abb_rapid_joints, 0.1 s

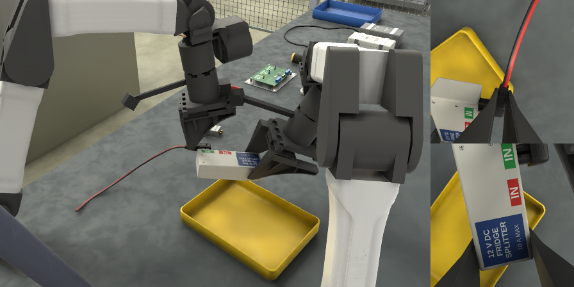R joints 23 23 86 70 65 79, 360 -52 114, -14 40 -91, 83 55 11, 56. L joints 38 23 73 76 83 -18, 342 68 131, 3 -17 -98, 83 55 -7, 11. Camera -210 -280 590, 72 38 -58, 48 -88 1
T_ROB_R: MoveAbsJ [23.1,23.3,85.6,69.6,65.2,78.7], vmax, fine, tool0;
T_ROB_R: g_MoveTo 56.4;
T_ROB_L: MoveAbsJ [38.3,23.2,73.4,75.8,83.3,-17.6], vmax, fine, tool0;
T_ROB_L: g_MoveTo 11.5;

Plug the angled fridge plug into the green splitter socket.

T_ROB_R: MoveAbsJ [23.1,23.3,85.5,69.7,65.2,78.8], vmax, fine, tool0;
T_ROB_R: g_MoveTo 51.5;
T_ROB_L: MoveAbsJ [38.3,23.2,73.4,75.9,83.6,-17.5], vmax, fine, tool0;
T_ROB_L: g_MoveTo 1.3;
